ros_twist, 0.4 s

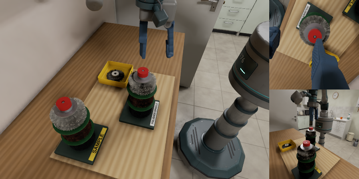R 612 231 1176, 1 0 -100, 100 6 1, 60. Camera 604 626 1443, 7 -67 -74, -99 -11 1

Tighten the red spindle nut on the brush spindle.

finished: true
